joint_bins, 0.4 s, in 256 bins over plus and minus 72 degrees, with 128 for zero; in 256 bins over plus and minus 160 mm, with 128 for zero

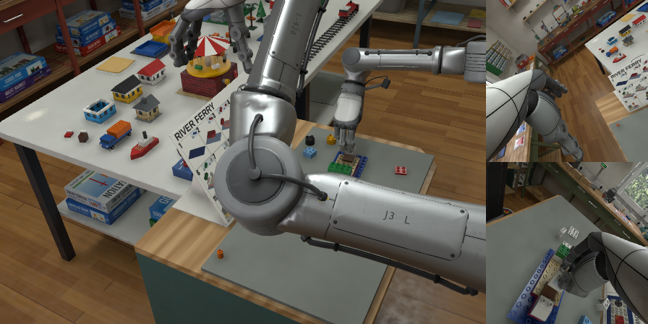R joints 30 63 -29 70 106 -83 -92, 558 -518 109, 0 0 -100, 0 100 0, 8, tips 17 40 134, 26 65 135, 7 64 135, -11 45 62. L joints 88 25 -38 95 52 -116 67, 675 -5 599, 0 0 -100, -100 0 0, 104, tips 9 10 133, 25 -112 135, 6 -113 135, -11 -113 131. Torso joints 913. Base. Camera 293 661 957, 37 -71 -60, -90 -42 -6

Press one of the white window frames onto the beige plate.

128 127 128 127 127 128 127 0 128 128 129 128 129 129 128 129 129 128 128 129 128 128 128 128 128 128 128 255 128 128 128 128 128 128 128 128 128 128 128 128 128 128 128 128
